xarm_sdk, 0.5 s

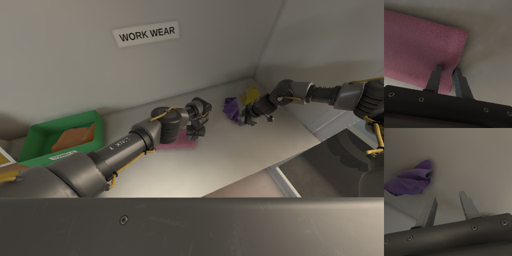R 581 -293 146, 29 17 -94, -95 20 -26, 47. L 531 -5 16, 0 17 -99, 3 -98 -17, 26. Base. Head 0 56. Camera 121 -1 746, 56 0 -83, 0 -100 0
right.set_servo_cartesian([580.8, -292.8, 145.7, -164.7, 12.9, -98.3])
right.set_gripper_position(361)
left.set_servo_cartesian([530.5, -4.6, 16.2, -170.2, -0.5, 1.9])
left.set_gripper_position(203)
base.move(0.0, 0.0, 0.0)
head.move(-0.1, 56.0)

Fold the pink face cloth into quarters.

right.set_servo_cartesian([581.3, -292.6, 145.4, -164.8, 12.9, -98.3])
left.set_servo_cartesian([529.8, -1.7, 13.0, -170.2, 0.0, 1.9])
left.set_gripper_position(227)
